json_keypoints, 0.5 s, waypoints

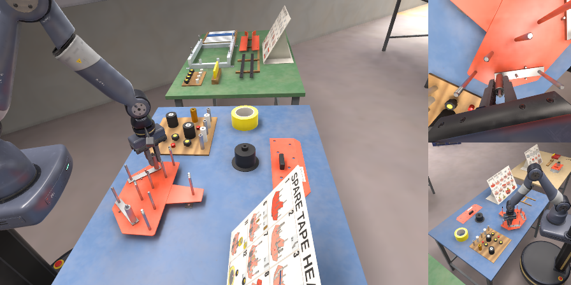R 445 118 61, 0 0 -100, -83 -56 0, 18. Base. Camera 625 -569 625, 4 79 -61, 99 -12 -9
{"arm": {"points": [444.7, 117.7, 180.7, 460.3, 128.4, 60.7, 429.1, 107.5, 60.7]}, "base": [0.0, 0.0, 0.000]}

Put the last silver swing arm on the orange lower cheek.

{"arm": {"points": [444.7, 118.1, 181.0, 466.3, 132.9, 61.0, 422.7, 103.6, 61.1]}, "base": [-0.2, -0.2, 0.000]}
